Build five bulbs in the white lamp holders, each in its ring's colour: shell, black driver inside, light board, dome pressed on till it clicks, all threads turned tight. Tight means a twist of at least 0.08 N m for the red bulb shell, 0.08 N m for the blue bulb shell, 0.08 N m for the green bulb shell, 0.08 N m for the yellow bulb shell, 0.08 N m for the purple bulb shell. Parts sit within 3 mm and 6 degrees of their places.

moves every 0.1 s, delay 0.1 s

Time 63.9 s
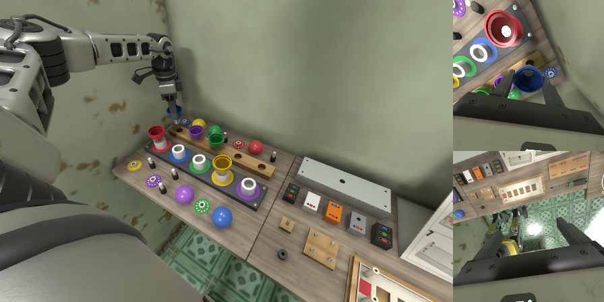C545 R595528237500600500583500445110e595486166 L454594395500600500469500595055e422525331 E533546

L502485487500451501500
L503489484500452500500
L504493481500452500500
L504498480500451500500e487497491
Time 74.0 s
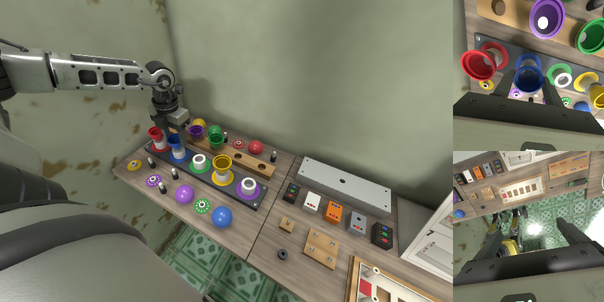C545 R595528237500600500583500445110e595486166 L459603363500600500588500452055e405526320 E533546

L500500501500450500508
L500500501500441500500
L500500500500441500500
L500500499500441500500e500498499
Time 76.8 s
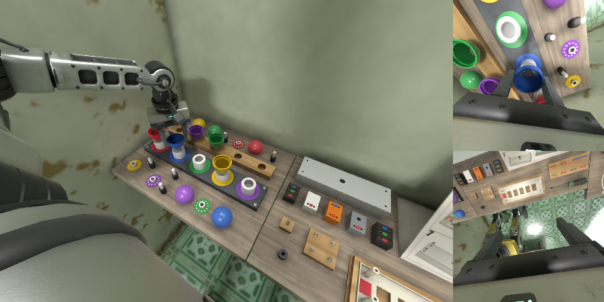C545 R595528237500600500583500445110e595486166 L459603363500600500403500476054e405526320 E533546

L500500500500559500500
L499500500500560500500e500498499
L499500500500560499500
L499500500500559500500
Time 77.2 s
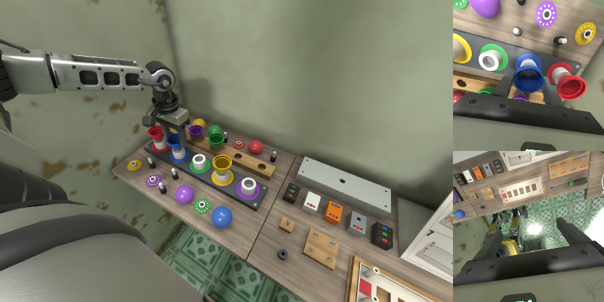C545 R595528237500600500583500445110e595486166 L459603363500600500421500561054e406527321 E533546

L499500500500559500500
L499500500500559500500
L499500500500559500500e500499499
L499500500500559500500
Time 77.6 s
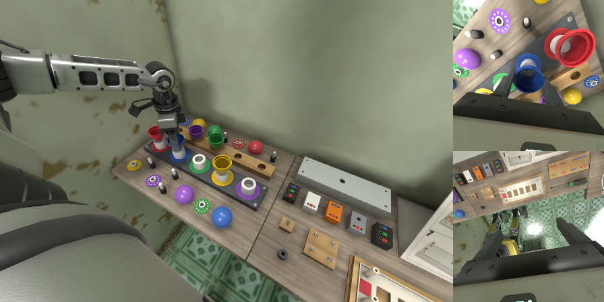C545 R595528237500600500583500445110e595486166 L459603363500600500497500600054e405527320 E533546

L499500500500560500500
L499500500500560500500
L499500500499559500500e501498500
L499500501500559500500
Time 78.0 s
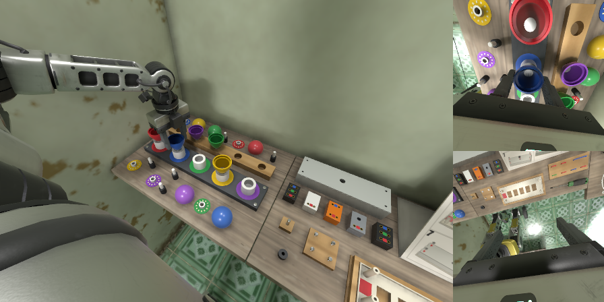C545 R595528237500600500583500445110e595486166 L459603363500600500576500564054e405527320 E533546

L499500501500559500500
L499500501500559500500
L499500501500555500500e501498500
L500500501500535500500
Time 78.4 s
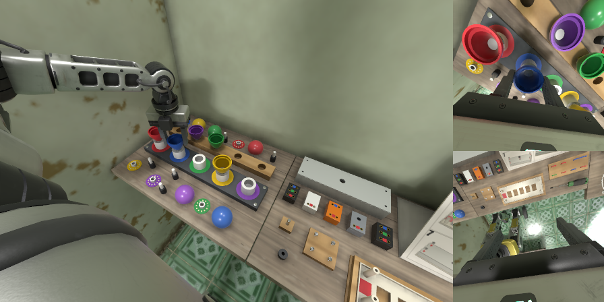C545 R595528237500600500583500445110e595486166 L459603363500600500598500481054e405527320 E533546

L500500501500513500500
hold
hold
L500500501500475500510
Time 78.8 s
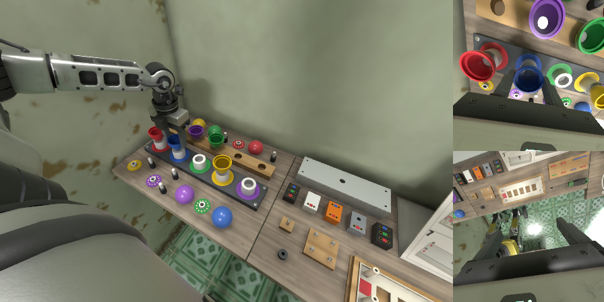C545 R595528237500600500583500445110e595486166 L459603363500600500587500452054e405526321 E533546

L500500501500450500509
L500500501500440500500
L500500500500440500500
L500500499500441500500
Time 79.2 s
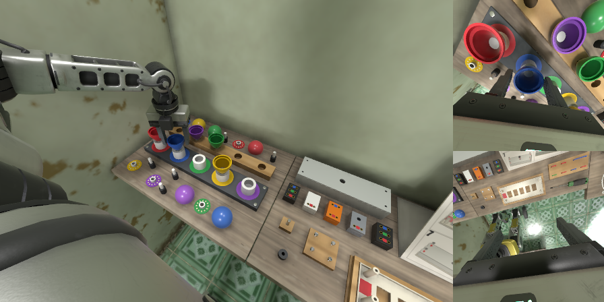C545 R595528237500600500583500445110e595486166 L459603363500600500600500508063e405527320 E533546

L500500499500441500500
L500500500500440500500
L500500500500440500500
L500500500500441500500
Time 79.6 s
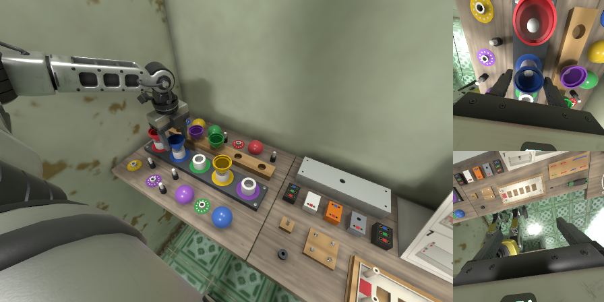C545 R595528237500600500583500445110e595486166 L459603363500600500556500583063e405528320 E533546

L500500500500441500500e502498500
L500500500500441500500
L500500500500441500500
L500500500500440500500
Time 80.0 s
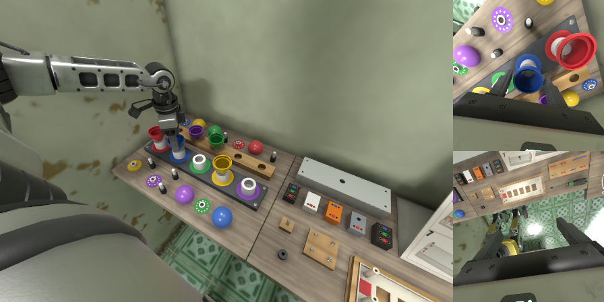C545 R595528237500600500583500445110e595486166 L459603363500600500471500596063e405528320 E533546

L500500500500440500500
L500500500500441500500
Re500501500 L500500500500441500500e501497501
L500500500500441500500
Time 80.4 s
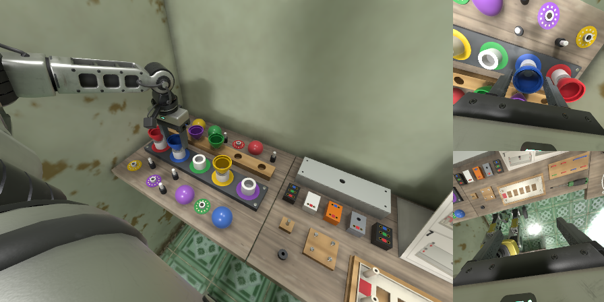C545 R595528237500600500583500445110e595486166 L459603363500600500407500537063e405528320 E533546

L501499500500441500500
L500500500499440500500
L500501500499440500500
L500500500500441501500
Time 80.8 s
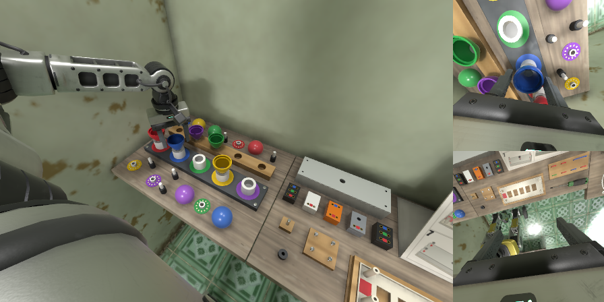C545 R595528237500600500583500445110e595486166 L459603363500600500413500451063e405528320 E533546

L500500500500449501487
L500500500500490500500e501498499
L500500500500534500500
L500500500500555500500
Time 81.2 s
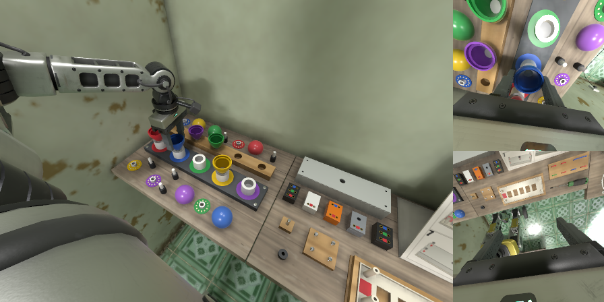C545 R595528237500600500583500445110e595486166 L459603363500600500455500411054e405528320 E533546

L500500500500560500500
L500500500500560499500
L500500500500559499500e500498499
L500500500500559500500
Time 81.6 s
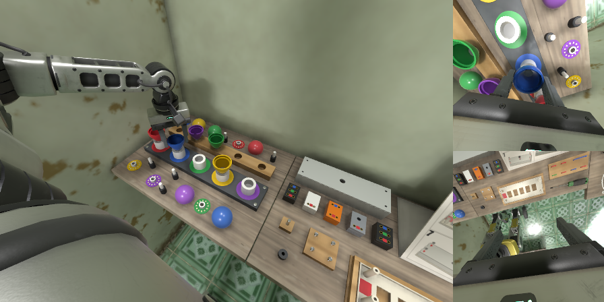C545 R595528237500600500583500445110e595486166 L459603363500600500403500476054e405528320 E533546

L500500500500560500500
L499500500500560499500
L499500500500559499500
Re499500500 L499500500500559500500e500498500
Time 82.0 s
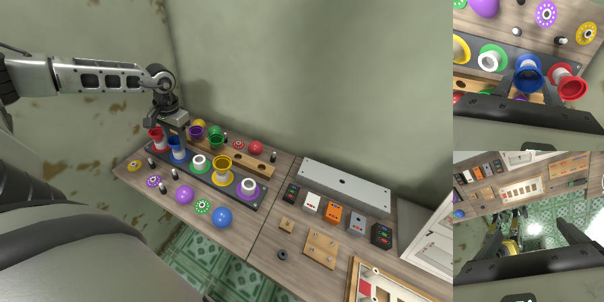C545 R595528237500600500583500445110e595486166 L459604363500600500421500561054e405528320 E533546

L499500500499559500500
L499500500499559500500
L499500500500559500500
L499500500500560500500
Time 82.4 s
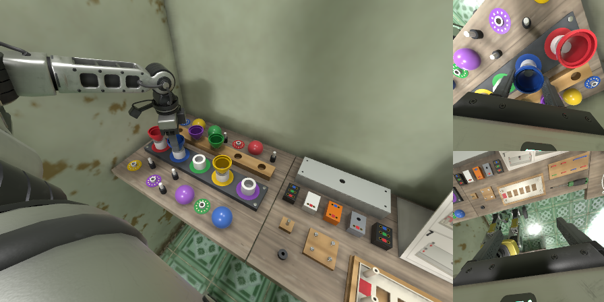C545 R595528237500600500583500445110e595486166 L459604363500600500497500600054e405528320 E533546

L499500500499560500500
Re500501500 L499500500500559500500e501497501
L499500500500559500500
L499500500500559500500
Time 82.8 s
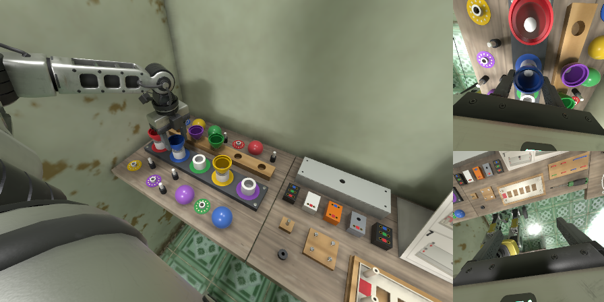C545 R595528237500600500583500445110e595486166 L459604363500600500576500565054e405528320 E533546

L499500500500559500500
L499500500500560500500
L499500500500556500500
L499500500500536500500
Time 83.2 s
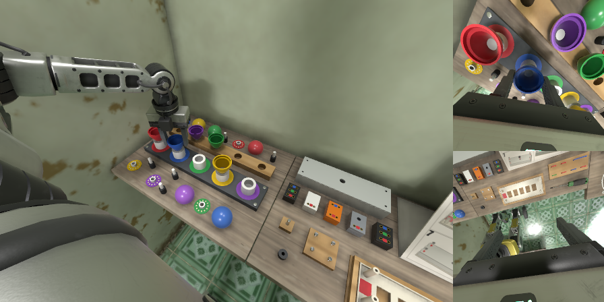C545 R595528237500600500583500445110e595486166 L459604363500600500598500482056e405528320 E533546

hold
L499500500500504500500
hold
hold
L499500500500502501510
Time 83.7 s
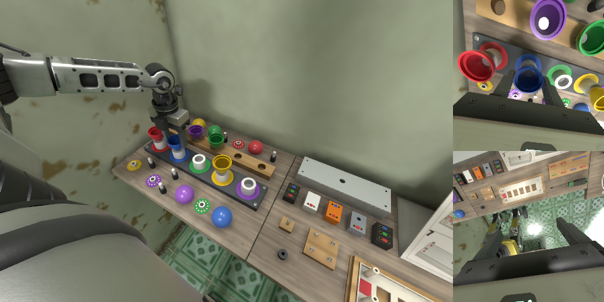C545 R595528237500600500583500445110e595486166 L459604363500600500588499453055e405528320 E533546

L499500500500502501509
L500500500500501500500
hold
hold
hold
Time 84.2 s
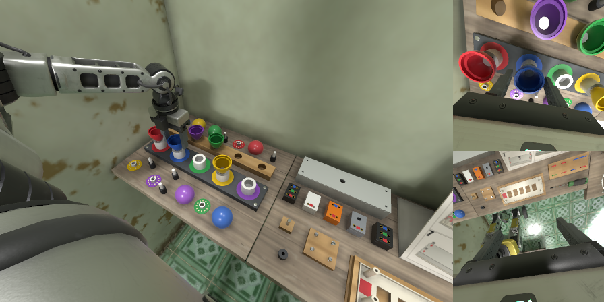C545 R595528237500600500583500445110e595486166 L459604363500600500588500452064e405528320 E533546

L501488500500497500500
L502476500500492500500
L509469503500480500500e504491502
L518469505500467500500e511488509
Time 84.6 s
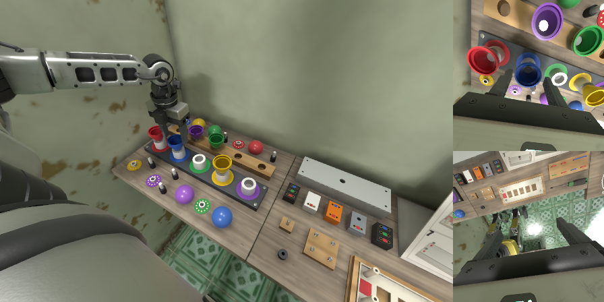C545 R595528237500600500583500445110e595486166 L460597363500600500592500461064e405527320 E533546

L530481509500460500500e523488518
L540499511500458500505
L545513513500455500500
L546520513500454500500
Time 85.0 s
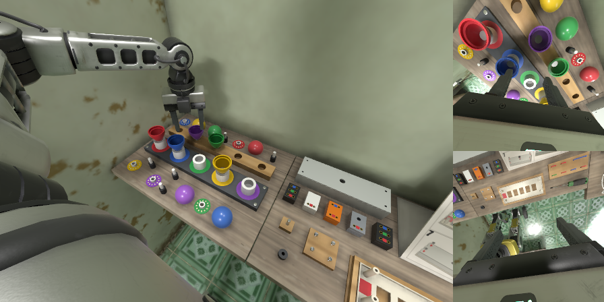C545 R595528237500600500583500445110e595486166 L474592367500600500598500520069e414523326 E533546

L540522511500458500500
L531521509500465500500
L519516506501476499500
L510511503501487499500e512500504
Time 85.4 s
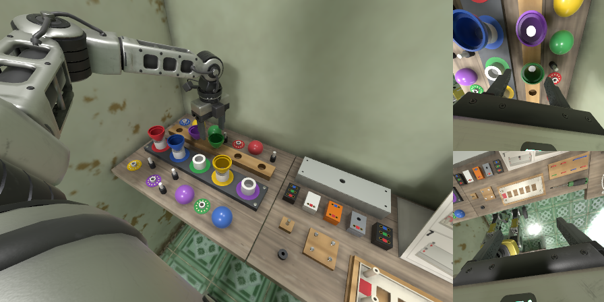C545 R595528237500600500583500445110e595486166 L490601372499600499571501570069e431524335 E533546

L504506501500494500500e505498501
hold
hold
hold
hold
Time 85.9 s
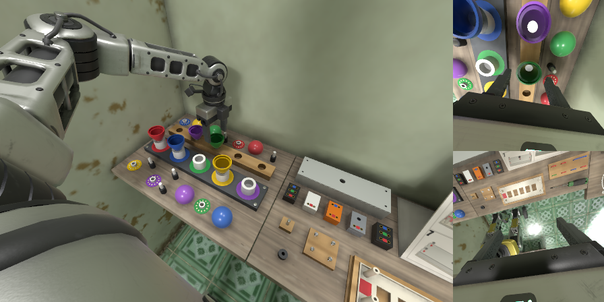C545 R595528237500600500583500445110e595486166 L492603372500600499565501576069e434524336 E533546

L499505500
L499511500
L500514500
L500513500
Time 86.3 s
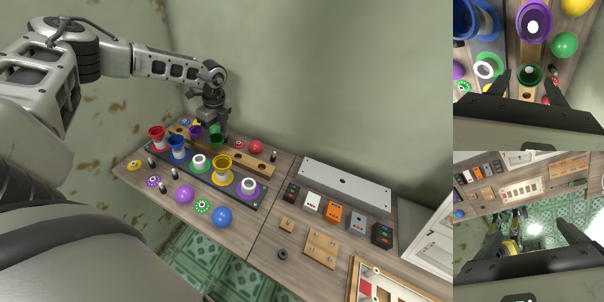C545 R595528237500600500583500445110e595486166 L491606372500600499565501576069e434525336 E533546

L500509500
L500506500
hold
hold
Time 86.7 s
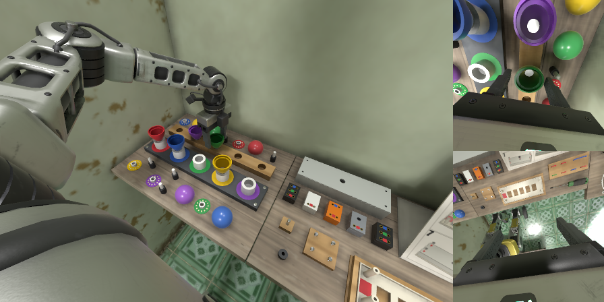C545 R595528237500600500583500445110e595486166 L491610372500600499565501576069e435527337 E533546

L500499500501500500482
hold
L500500500
hold
hold
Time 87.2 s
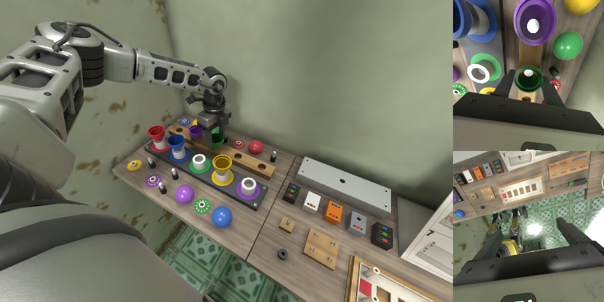C545 R595528237500600500583500445110e595486166 L491609372500600500565500576055e435527337 E533546

hold
L500490500500498500500
L500481500500493500500
L500476499500477499500
L499475499500462500500
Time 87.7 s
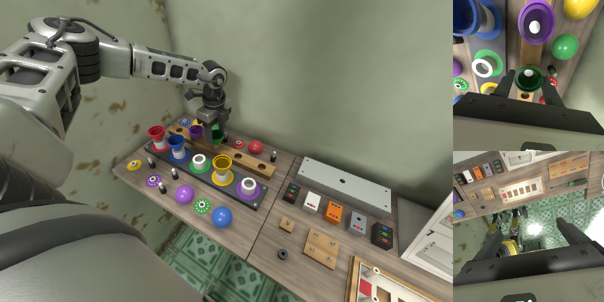C545 R595528237500600500583500445110e595486166 L492604372500600500558500581055e434525336 E533546

L498476498499455500500e496489498
L499477497499454500500e496486497
L498477496500453500500
L497478495500453500500
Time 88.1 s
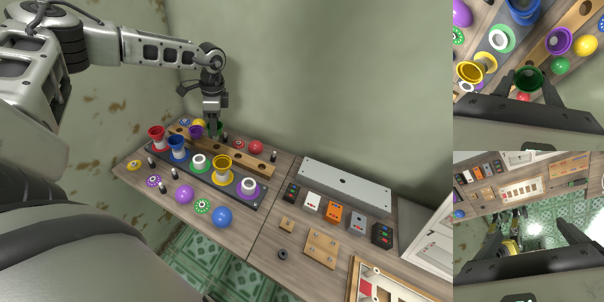C545 R595528237500600500583500445110e595486166 L491593371500600500495500600055e432520335 E533546

L495479494500453500500
L494480491500454501500
L493481489500454501500
L492484487500453500500
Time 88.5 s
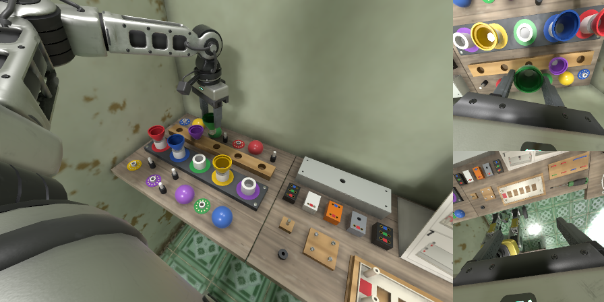C545 R595527237500600500583500445110e595486166 L489584368500600500432500573055e428517333 E533546

L490488484500453500500e485494492
L489492482499453500500e484495491
L488497481499453500500e484498491
L488501481500453500500
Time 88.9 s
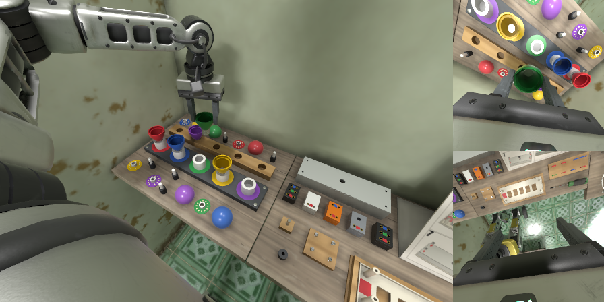C545 R595528237500600500583500445110e595486166 L484580361500600500401500511055e421515330 E533546

L489507483500453500500
L490512484499453500500
L492517488499454501500
L495520491500454501500
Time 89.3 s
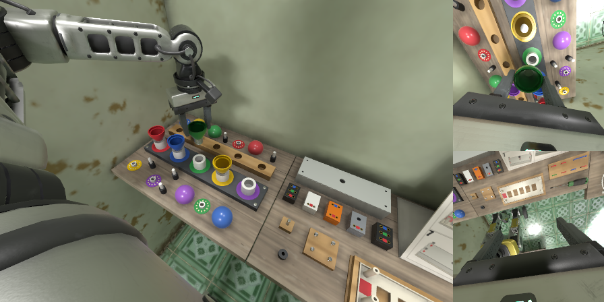C545 R595528237500600500583500445110e595486166 L480583353500600500417500444055e414517326 E533546

L497522494500454500500
L498521496500455500500
L499518498500465500500
L500513500500478500500
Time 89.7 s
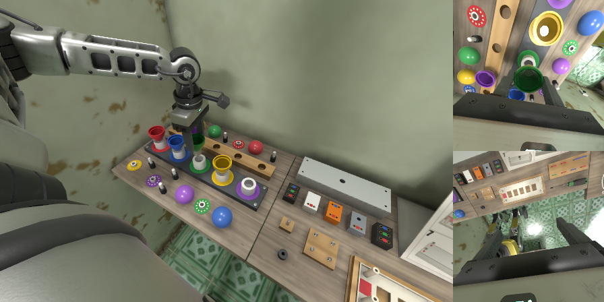C545 R595528237500600500583500445110e595486166 L478593351500600500470500405055e413520326 E533546

L500506500500489500500
hold
hold
hold
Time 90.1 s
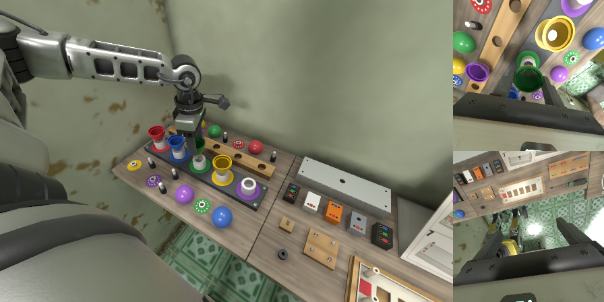C545 R595528237500600500583500445110e595486166 L478595351500600500484500401055e413521326 E533546

hold
L500505501
L500510501
L500512501
L500510500
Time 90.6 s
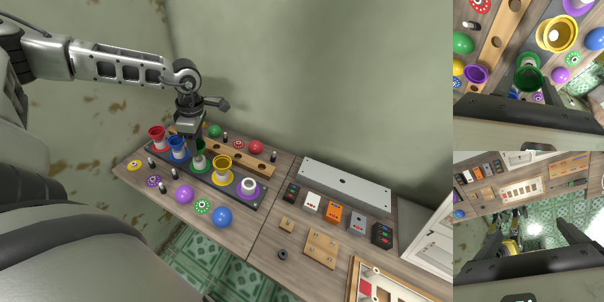C545 R595528237500600500583500445110e595486166 L478598351500600500483500401055e414522326 E533546

L500507500
L499505500
hold
L499502500500499500500
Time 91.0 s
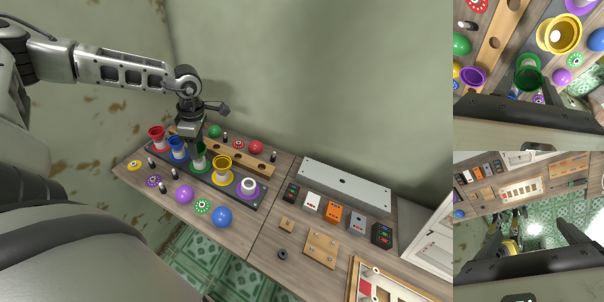C545 R595528237500600500583500445110e595486166 L478600351500600500483500401055e414523327 E533546

hold
hold
L499503500500525500500
L499503500500550500500
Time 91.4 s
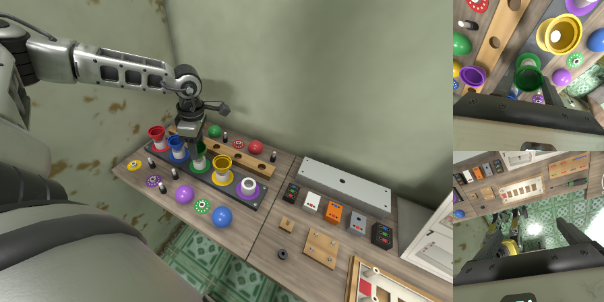C545 R595528237500600500583500445110e595486166 L478600351500600500480500402054e414523327 E533546

L499503501500559500500
L499503501500559500500e500499500
L499503501500560500500
L499503501500560500500
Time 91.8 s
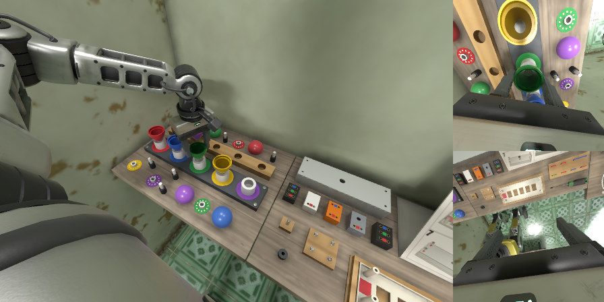C545 R595528237500600500583500445110e595486166 L478600351500600500412500452054e414523327 E533546

L499503501500560499500
L499503500500560500500e500500500
L500503500500560500500
L500503500500560500500
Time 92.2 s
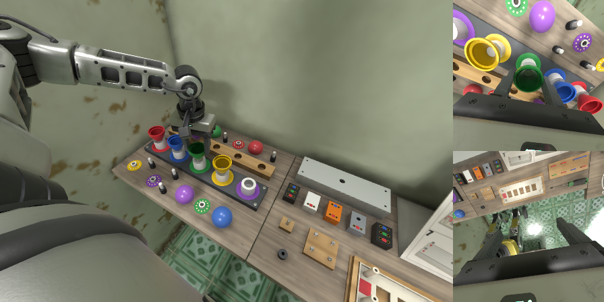C545 R595528237500600500583500445110e595486166 L478601351500600500408500539054e414523327 E533546

L500503500500560499500e501498500
L500503500500560499500
L500503500500560500500
L500503500499560500500
